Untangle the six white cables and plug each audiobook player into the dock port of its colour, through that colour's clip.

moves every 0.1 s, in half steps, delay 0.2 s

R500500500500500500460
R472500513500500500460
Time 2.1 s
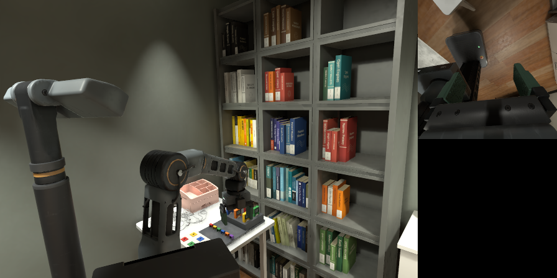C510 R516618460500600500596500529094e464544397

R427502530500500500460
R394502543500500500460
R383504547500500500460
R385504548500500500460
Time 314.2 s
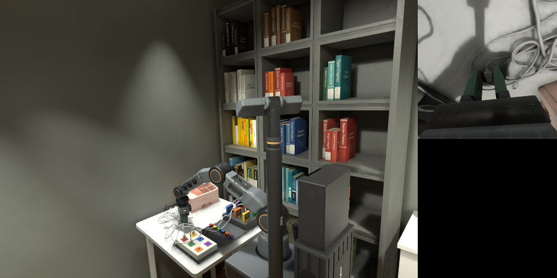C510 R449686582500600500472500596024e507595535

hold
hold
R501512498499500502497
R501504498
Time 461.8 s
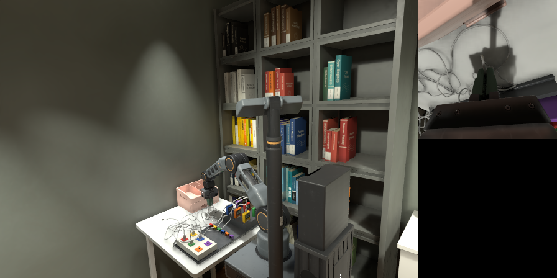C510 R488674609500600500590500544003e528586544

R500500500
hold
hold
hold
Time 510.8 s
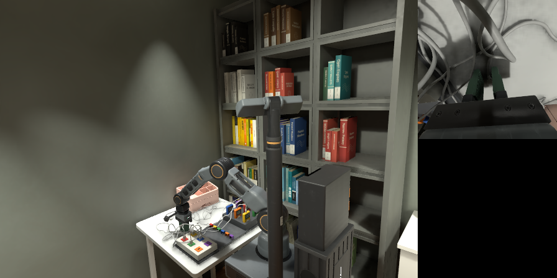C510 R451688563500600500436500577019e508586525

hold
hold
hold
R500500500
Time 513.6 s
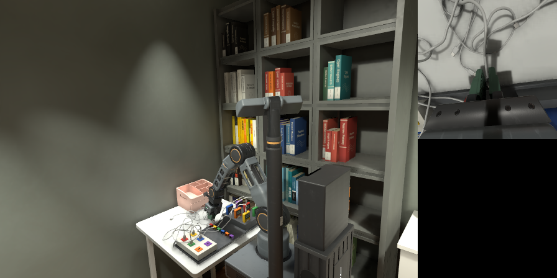C510 R489682583479595524576501565010e533570527

hold
R500500500500500500508
hold
hold
hold
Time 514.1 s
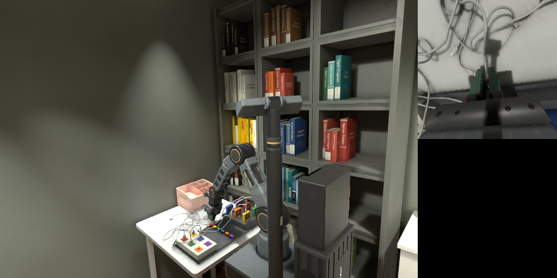C510 R490682583479595524575500566010e533570527

hold
R501508498
R504516495
R505516494
R506508492
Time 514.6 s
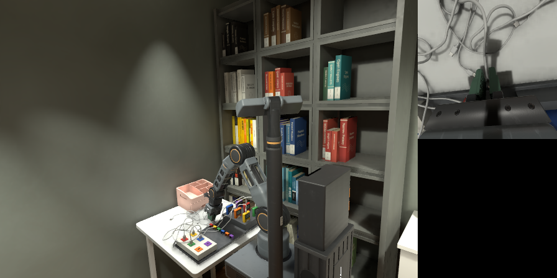C510 R490683582479595524576500566011e533570527

R506498492
R509492491
R510492489495500496500
R510494487489500490500
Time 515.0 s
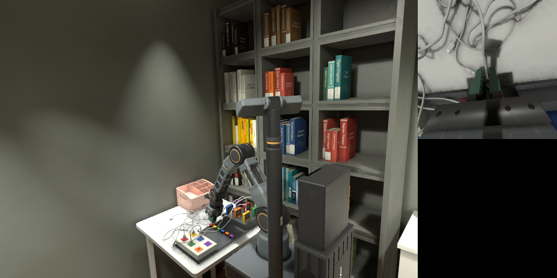C510 R491684581478594525575500566011e533570527

R512498488484500486500
R513500486481500484500
R513502486478500481500
R510506487478500481500
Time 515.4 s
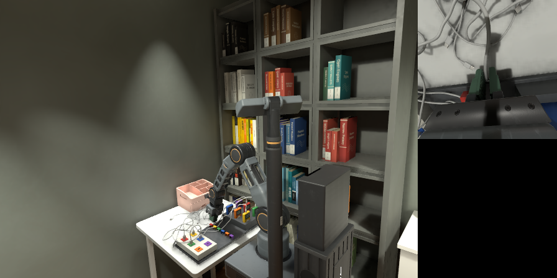C510 R493683579485597518576500566011e533570526

R509506491480500482500
R509506491481500484500
R506502492
R505502494495500496500
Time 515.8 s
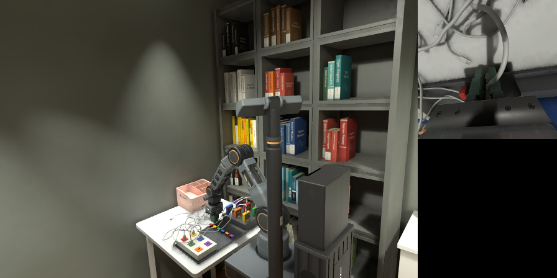C510 R494684577497600504575500566011e531572529

hold
hold
hold
hold
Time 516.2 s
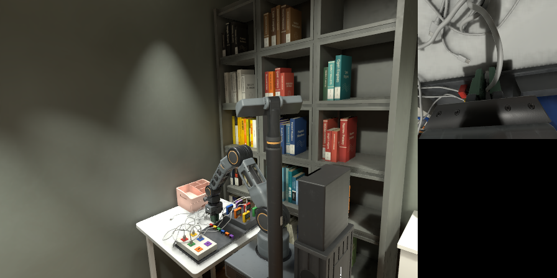C510 R495684577500600501575500566011e530573530

R502502496498500499490
R501500498
R488496512
R477492527
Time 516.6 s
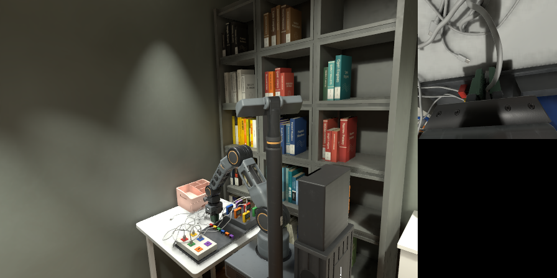C510 R495684577500600500575500566011e530573530

R480492524
R491496509
hold
R499500502
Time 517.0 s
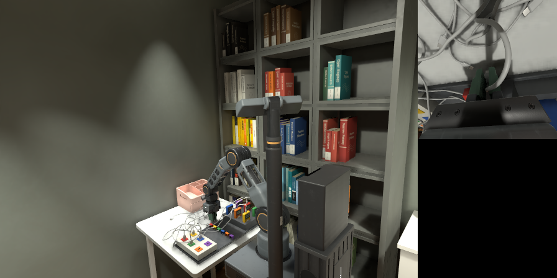C510 R492683580500600499575500566010e529574531

hold
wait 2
R500506500500500500509
R500512500
R500516500
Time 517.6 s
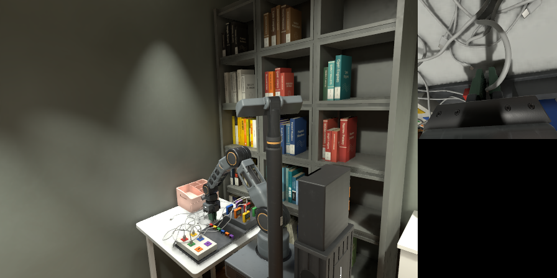C510 R492683580500600500575500566010e529574531

R500514500
R501510498
R501508498500500500509
hold
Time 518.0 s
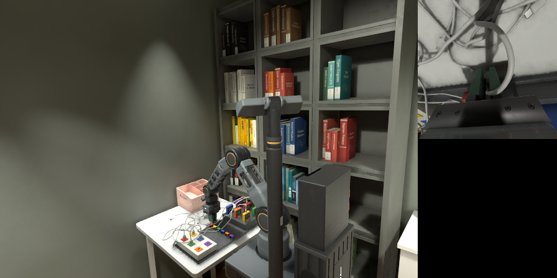C510 R492685580500600500575500566011e528575532

R500502500
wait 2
R500502500500500500490
R500498500
R500480500
R500462500
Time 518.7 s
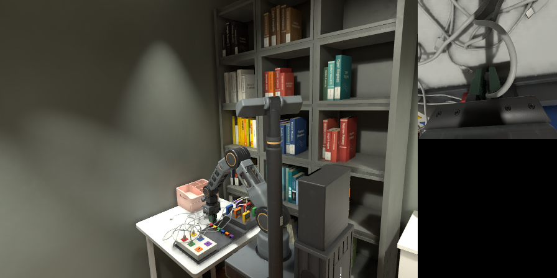C510 R492686580500600500575500566011e528576533

R500452500
R500454500
R500470500
hold
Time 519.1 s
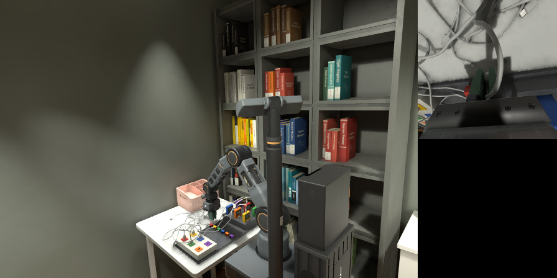C510 R492679580500600500575500566010e530573530

hold
hold
hold
R507462503
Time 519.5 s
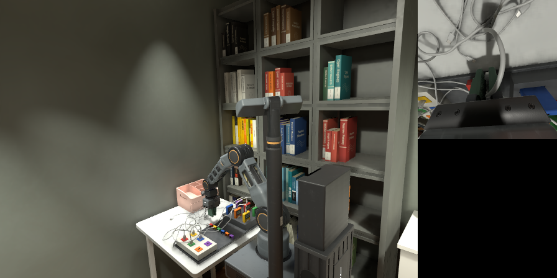C510 R492676580500600500575500566010e531571528

R515422507
R521400507
R523406506
R537418506
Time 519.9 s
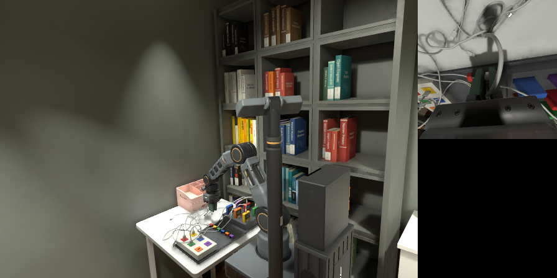C510 R494665581499600500575500566010e534569525

R554428507
R572442507498500499500
R578456508
R572494507
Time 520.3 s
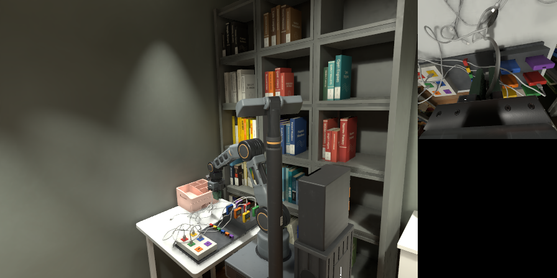C510 R502649583499600500575501566010e542563518

R557532505
R540548503
R528540502
R514526502
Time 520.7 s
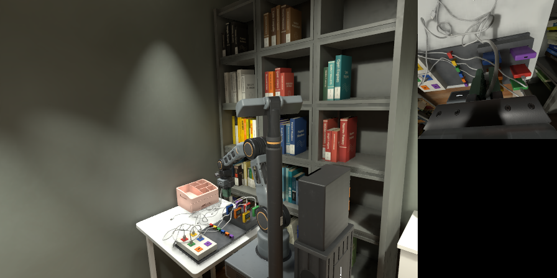C510 R516649584500600499575501566010e548561515

hold
R500502500
hold
hold
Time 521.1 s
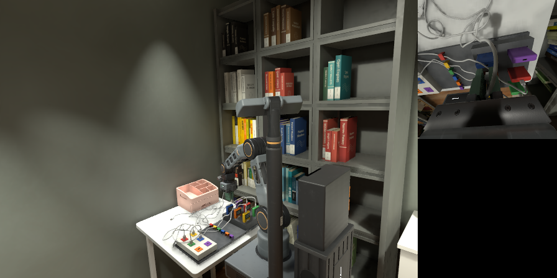C510 R519654584500600499575501566010e548562517

hold
R502508496506500492500
R502514492515500483500
R502518490516498481500
R502516490514498484500
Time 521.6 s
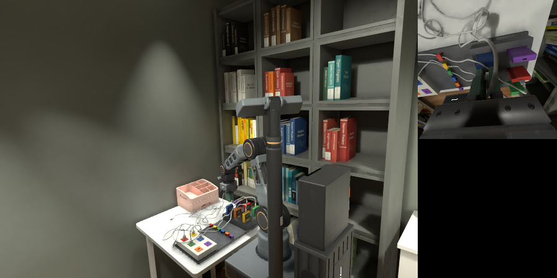C510 R519655584504600502575496566010e548562517

R503516495509500491500
R501514498504500495500
R498510504
R494504508
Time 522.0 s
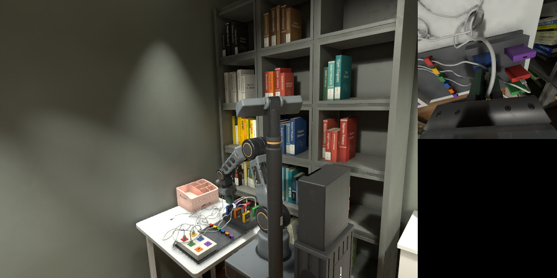C510 R519658582513599511574483565010e546561515

R491500509
R492500507
R496500505
hold
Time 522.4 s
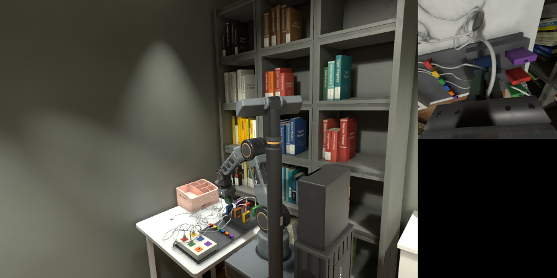C510 R518659584513598511574483565010e545562517

hold
R500502500
R500506500
hold
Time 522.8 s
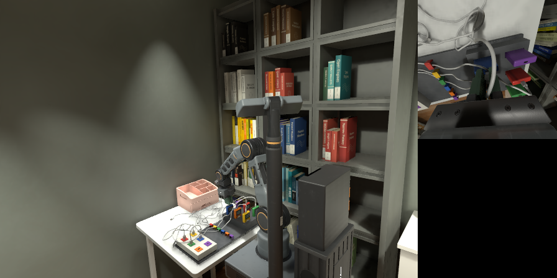C510 R518659584513599511574483565010e545562517

hold
hold
R500502500
R500504500
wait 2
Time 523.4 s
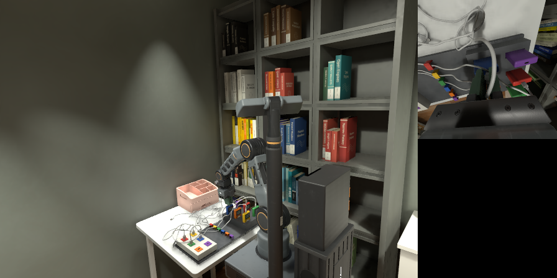C510 R518660584513598511574483565010e545562517

R503502499
R503502497
R504502495
R504502495
R504504495
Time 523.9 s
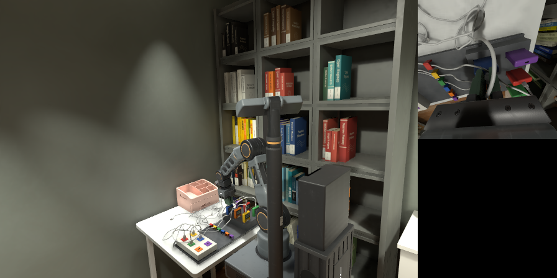C510 R518660583513598511574483565010e545562517

R503504497
R503504497
hold
hold
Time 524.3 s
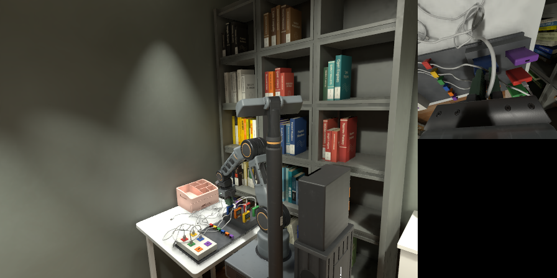C510 R519660583513598511574483565010e545562517

R496504498
R492504498
R489504499
R488502501497500501500
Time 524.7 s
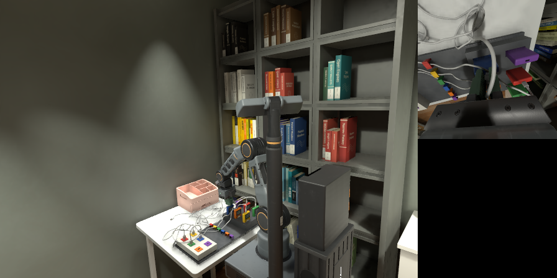C510 R519660583514598511574482565010e545562517

R493502501492500507500
R497504501486500516500
R500504500484500519500
R500504500484500519500
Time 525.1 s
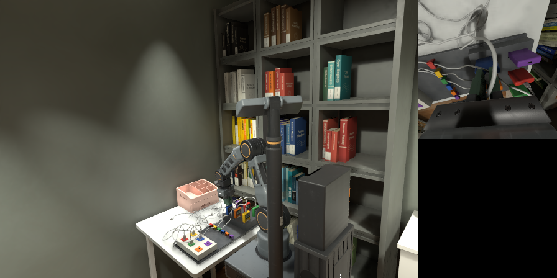C510 R517660583511599508574487566010e545562517

R502506501
R503506503496500505500
R502506501
R502506501
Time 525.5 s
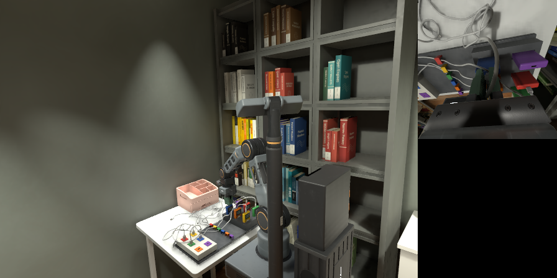C510 R518660583501600500575500566010e546563519

R502506501
hold
hold
hold
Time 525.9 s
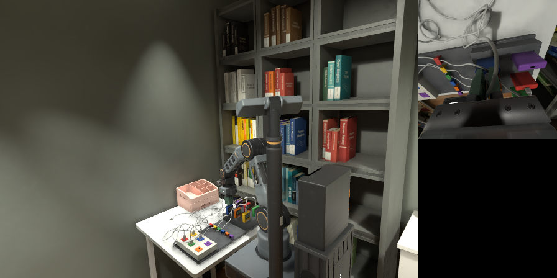C510 R518661584501600500575500567010e546563520

R503504495
R505502489
R500502491
R492502494
R488502501
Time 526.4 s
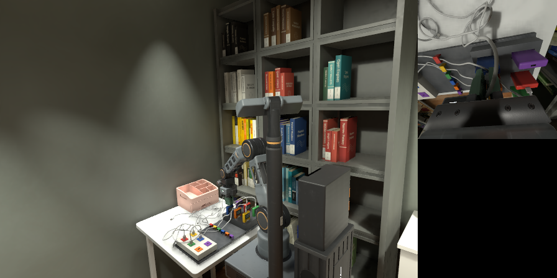C510 R519661583501600500575500566010e547563519

R489504506
R493504510
R499504511
R507504510
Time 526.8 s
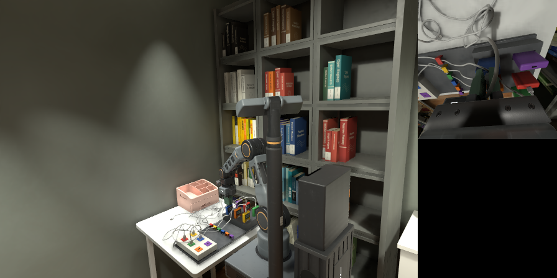C510 R517660584501600499575500566010e546563520

R511504505
R512502499
R510502492
R505502489
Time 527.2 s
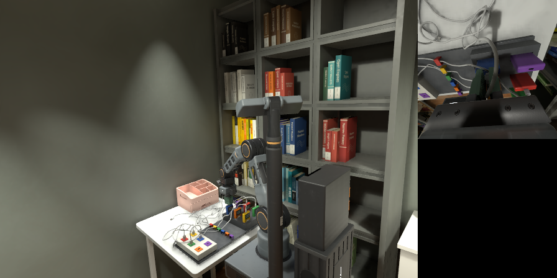C510 R518661585501600499575500566010e546564521

R501502489
R495504497
R492504503
R493504506
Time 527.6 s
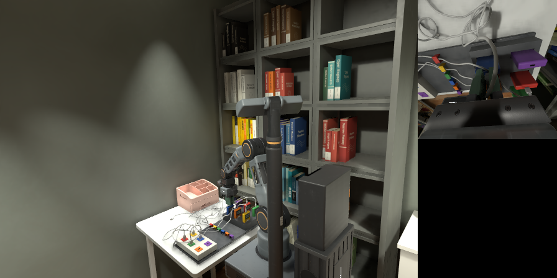C510 R519661583501600499575500566010e547563519

hold
hold
hold
R501508498
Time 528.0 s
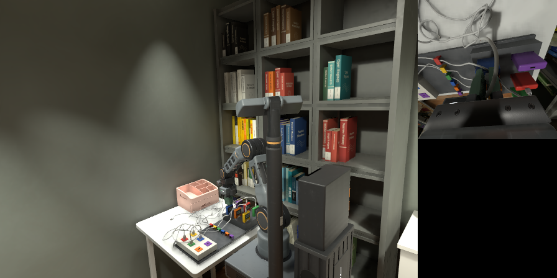C510 R518661584501600499575500566010e546563520

R501514498
R498518499
R498520499
hold
hold
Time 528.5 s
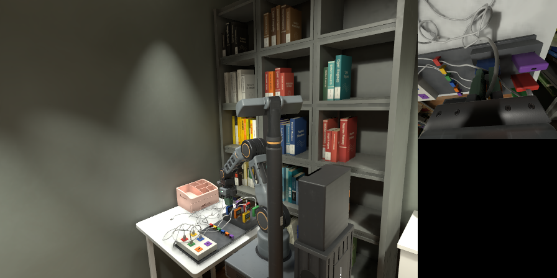C510 R518662584501600500575500566010e546563521

R499508497
R501500498
R500492500
R500486500
hold
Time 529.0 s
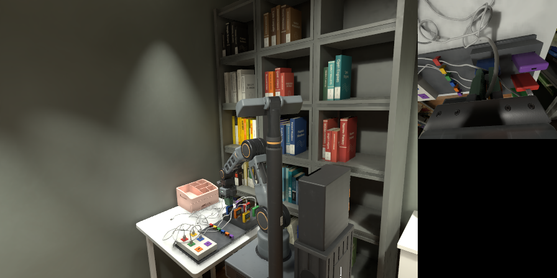C510 R518662584501600499575500566010e546563521

R500494500
hold
hold
hold
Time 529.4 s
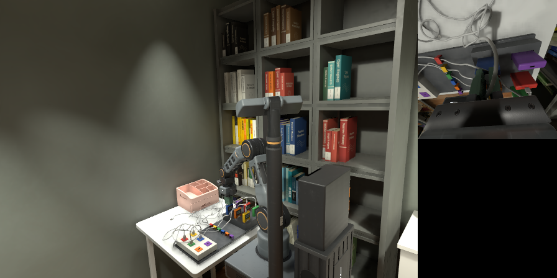C510 R518660584501600499575500566010e546563520

R499506502
R500512500
R500510500
hold
hold
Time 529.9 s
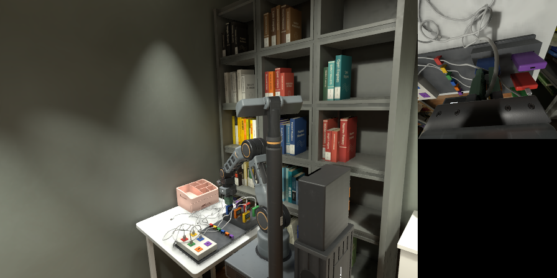C510 R518661584501600499575500566010e546563520

hold
R498500499500500500515
hold
hold
R500498500
